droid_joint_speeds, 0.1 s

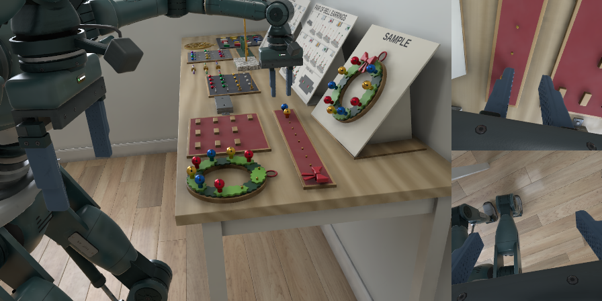R joints 115 79 -88 136 -67 104 -120, 281 -289 1044, 0 0 -100, 0 -100 0, 110. L joints 98 59 -106 79 96 -81 -62, 512 412 906, 0 0 -100, -99 -17 0, 31. Torso joints 363. Base. Camera 503 -670 1253, -13 89 -43, 99 11 -7

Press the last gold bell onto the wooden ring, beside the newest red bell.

[0.02, 0.00, 0.02, 0.00, 0.03, 0.02, 0.01, 0.00, -0.12, -0.08, -0.13, -0.54, 0.11, 0.21, -0.50, 0.72, -0.008, 0.000, 0.000, 0.00]
